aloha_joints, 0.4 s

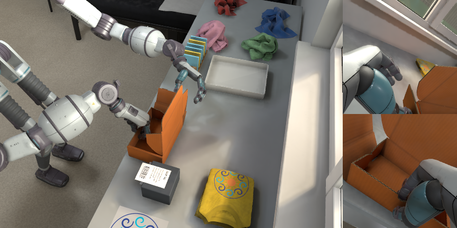R joints 61 39 -56 113 20 -79 58, 681 -109 767, 0 0 -100, 100 1 0, 0, tips 22 46 152, 30 64 153, 6 63 154. L joints 50 27 -22 87 75 -41 28, 824 97 831, 6 -89 -45, -100 -6 0, 63, tips 21 -16 154, 29 -100 154, 5 -99 154. Torso joints 448. Base. Camera 1067 -850 1830, -21 63 -75, 95 32 0
[0.868, 0.475, -0.389, 1.517, 1.311, -0.713, 0.493, 0.53, 0.021, -0.016, 0.154, 0.029, -0.100, 0.154, 0.005, -0.099, 0.154, 1.068, 0.679, -0.969, 1.978, 0.341, -1.381, 1.012, 0.00, 0.022, 0.046, 0.152, 0.030, 0.064, 0.153, 0.006, 0.063, 0.154, 0.448, 0.000, 0.000, 0.000]

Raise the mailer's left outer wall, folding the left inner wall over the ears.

[0.855, 0.398, -0.361, 1.490, 1.421, -0.673, 0.430, 0.52, 0.023, -0.018, 0.154, 0.030, -0.099, 0.154, 0.006, -0.099, 0.154, 1.065, 0.678, -0.971, 1.975, 0.342, -1.376, 1.011, 0.00, 0.023, 0.065, 0.146, 0.029, 0.053, 0.149, 0.007, 0.056, 0.150, 0.448, 0.000, 0.000, 0.000]
